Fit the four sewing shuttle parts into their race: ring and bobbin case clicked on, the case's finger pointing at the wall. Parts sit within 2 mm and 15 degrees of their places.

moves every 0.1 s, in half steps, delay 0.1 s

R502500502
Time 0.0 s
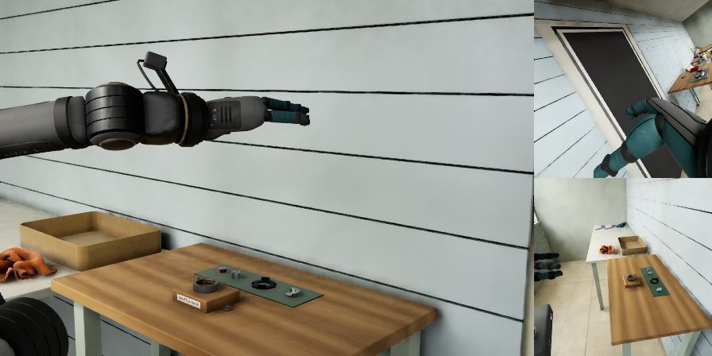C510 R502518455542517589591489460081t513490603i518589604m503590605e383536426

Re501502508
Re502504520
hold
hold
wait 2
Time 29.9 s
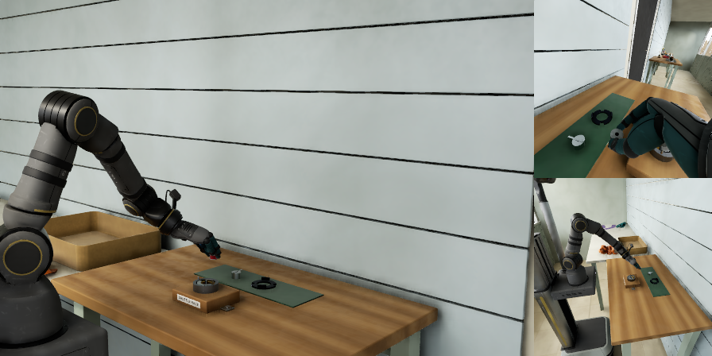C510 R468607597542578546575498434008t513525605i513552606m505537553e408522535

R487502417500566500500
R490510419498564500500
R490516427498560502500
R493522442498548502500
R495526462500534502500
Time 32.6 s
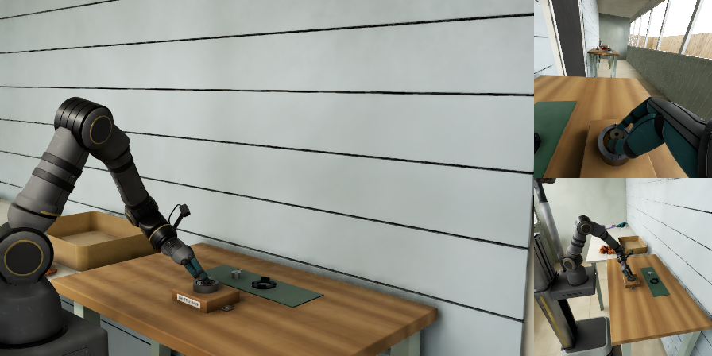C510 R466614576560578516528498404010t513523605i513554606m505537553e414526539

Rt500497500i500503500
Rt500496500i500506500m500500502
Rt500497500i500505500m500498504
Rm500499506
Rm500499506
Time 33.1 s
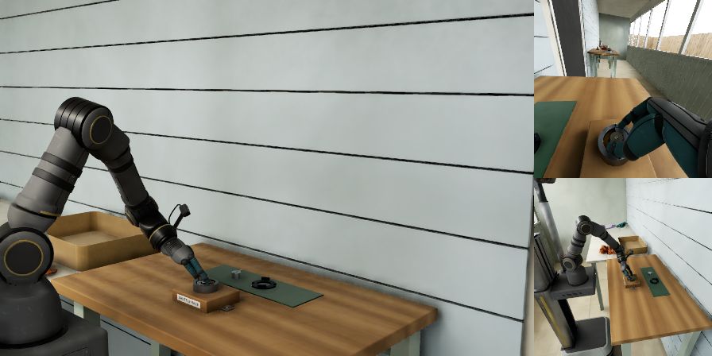C510 R466614576560578516528498404016t513519605i513560606m505536556e414526539

Rm500501505
hold
R502494500
R502482500i500499500
R504468504t500496500i500503500
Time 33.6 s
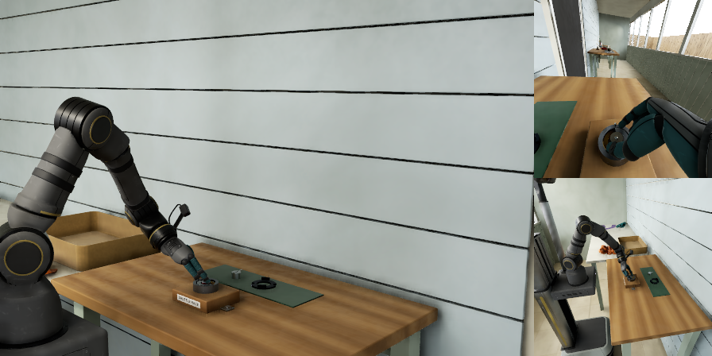C510 R466614576560578516528498404018t513519605i513560606m505537562e414526539

R507452509500502500500t500490500i500509500
R520450526500506500500t500485500i500514500
R540454549500514502500t500482499i500517499
R560474570500522502500i500513499
R573496583502526502500
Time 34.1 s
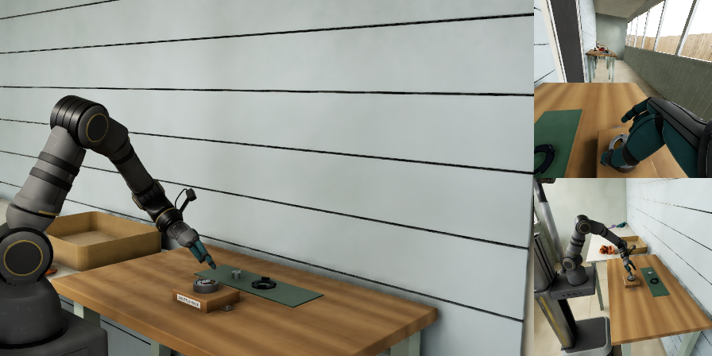C510 R470605581561578514523499403041t512503605i513576606m505537562e412525538

R579518584502526500500t500496500
R579534582502526500500
R576546572502522500500i500501500
R569554559502518500500
R555554542502512498500
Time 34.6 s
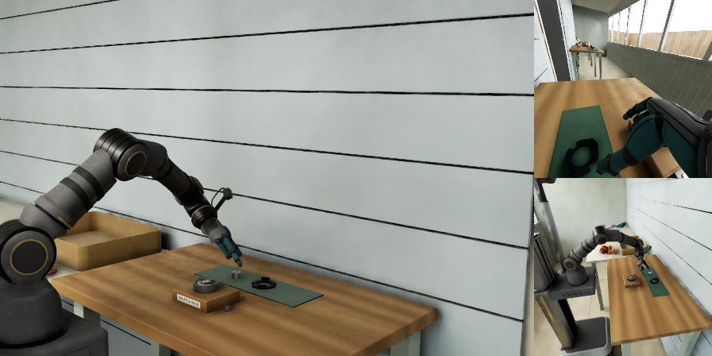C510 R485610598561579503505500400050t512497604i513581605m505537562e427542553

R540548525
R525534514
R514518505
R506506502500500500500
hold
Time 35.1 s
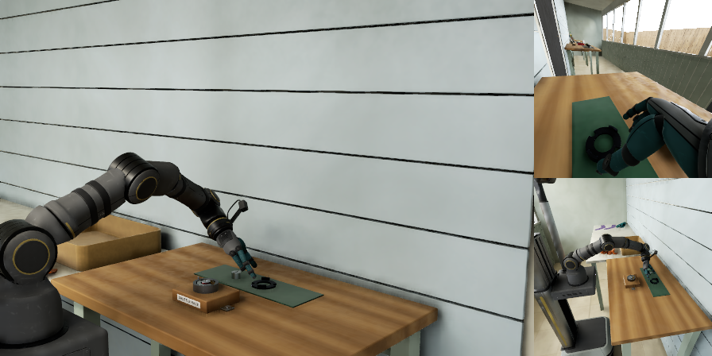C510 R492618602562579500500500400050t512497604i512582605m505537562e431556561

hold
hold
R508506499
R516516501
R524526502
R526530502
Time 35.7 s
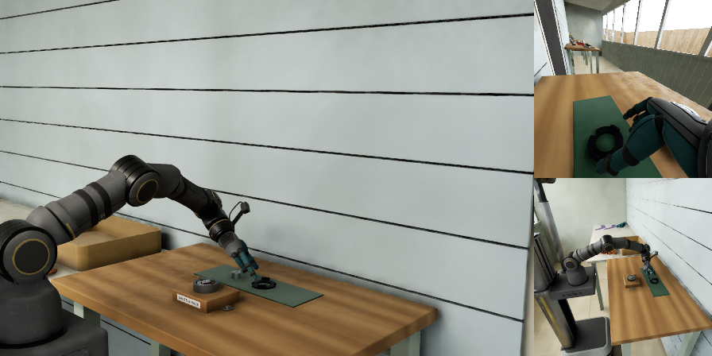C510 R494619602561579500500500400050t512497604i512582605m505537562e431557562

R524528500
R520524498
hold
R506506500
R502502500502500500500
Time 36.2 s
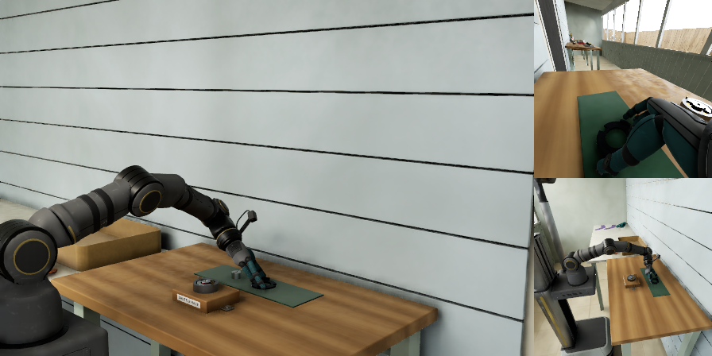C510 R498624602561579500500500400050t512497604i512582605m505537562e433563564

Rt500503500i500496500
Rt500505500i500494500
Rt500505500
Rt500505500i500495500
Rt500505500i500494500
Rt500505500i500494500
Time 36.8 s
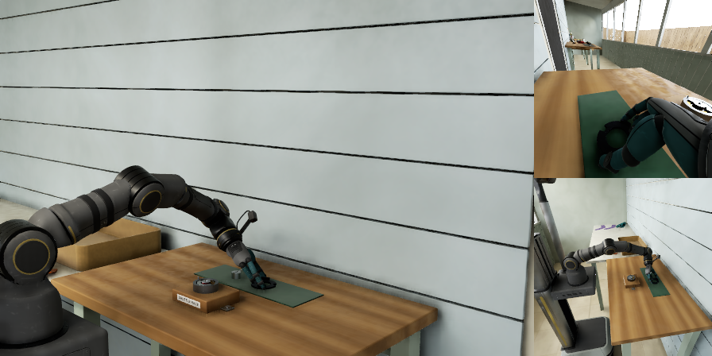C510 R498625602562579500500500400041t513502604i513575605m505537562e433563563

Rt500503500i500496500
Rt501511500i501489500m500500499
Rt501519499i502481499m500500497
Rt501522499i502479498
Rt501523498i501478497m500500497
Ri501478497m500500497
hold
Rm500500497
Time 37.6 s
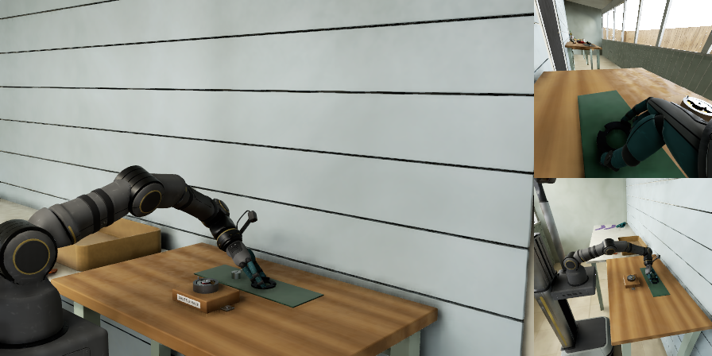C510 R498625603562579500500500400038t512505605i512572605m505537557e433563563

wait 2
R500484496500496500500m500500498
R498470494500488502500
R491452489500470502500
R484448481500454504500m500501498
R478448474498438504500
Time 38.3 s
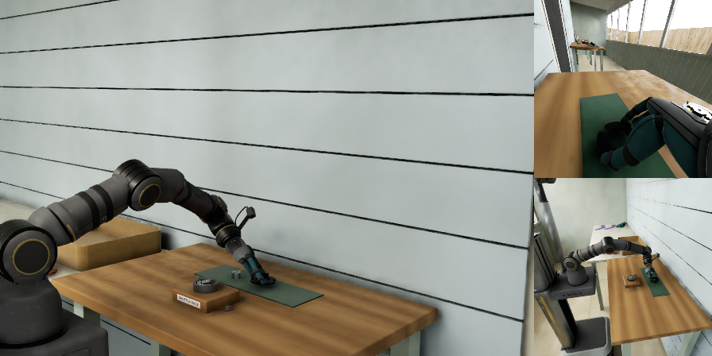C510 R498621602561579504506500400038t512505605i512572605m505537554e432558561

R476456470498428506500
R474464470496422506500
R476472470497420508500
R476476470495418508500e449424412
R476480470492418507500
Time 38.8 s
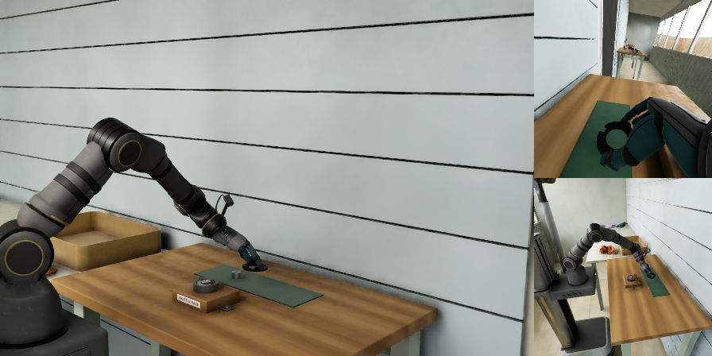C510 R492612598549581532554500416038t512505605i512572605m505538552e426535543

R476482470492420505500
R474484472494422504500
R476486474496424504500
R478488476496426502500
R478490478498430500500
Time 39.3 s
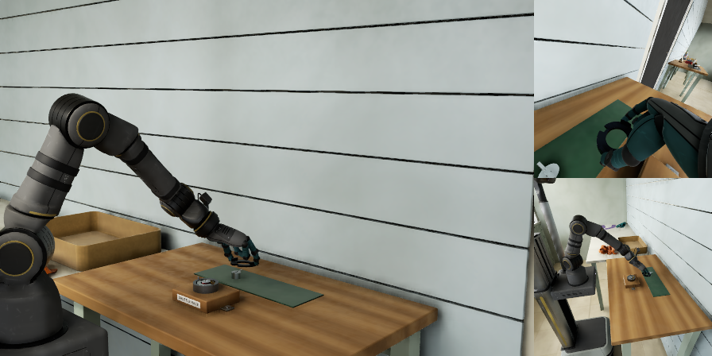C510 R486608592522585548591500459038t512505605i512572605m505538552e413523529

R478490480500432500500
R478494480500440502500
R480498477500448504500
R480498479502454502500
R482496479506452502500e538520403
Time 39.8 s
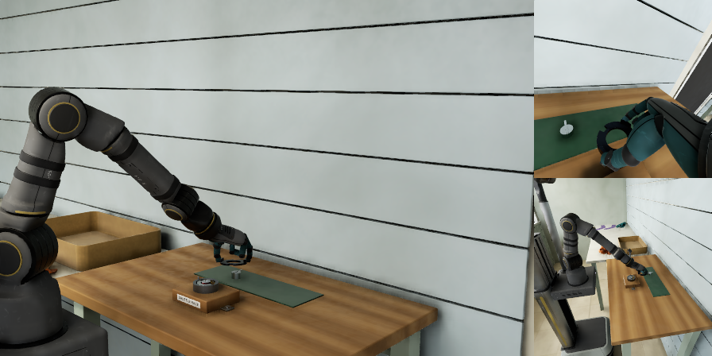C510 R481607588497586552600501504038t512505605i512572605m505538552e407521522

R482492477508450501500e538526403
R480492475508448501500e535532409
R480496475508448501500e530532423
R478500478508448503500
R478504478508448505500
